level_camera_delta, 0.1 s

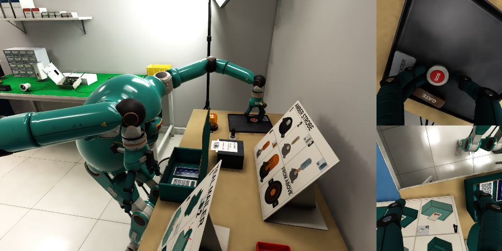R -141 450 464, 0 100 0, 33 0 94, 126, tips 0 -75 146, 12 74 147, -12 74 147. L 384 595 1165, 1 100 1, -94 1 -33, 51, tips 0 35 145, 12 -34 147, -12 -34 147. Base. Camera 615, -1 48 88, 100 2 0

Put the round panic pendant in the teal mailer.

R500500500t500500500i500500500m500500500 L500500500500500500482t500493500i500507500m500507500 B500500500
